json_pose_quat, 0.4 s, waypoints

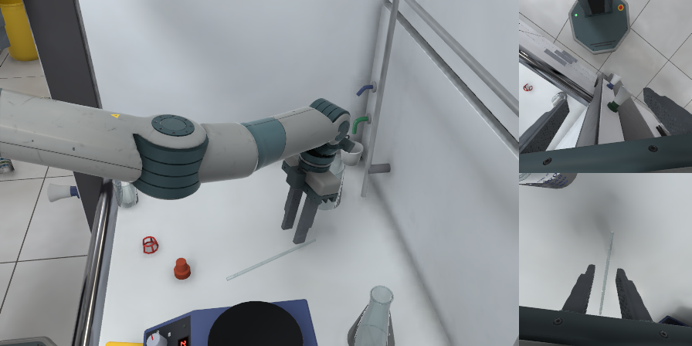R 576 -636 58, -20 9 -97, -39 -92 0, 36. L 362 -3 398, 0 0 -100, 0 100 0, 128. Camera -66 -1047 813, 62 48 -62, 62 -79 0
{"right": {"position": [0.576, -0.636, 0.058], "rotation": [0.024, -0.974, 0.196, 0.109], "gripper": 0.036}, "left": {"position": [0.362, -0.003, 0.398], "rotation": [0.001, 0.000, -1.000, -0.001], "gripper": 0.128}}

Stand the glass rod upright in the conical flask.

{"right": {"position": [0.578, -0.640, 0.055], "rotation": [0.018, -0.979, 0.184, 0.090]}, "left": {"rotation": [0.001, 0.000, -1.000, 0.000]}}
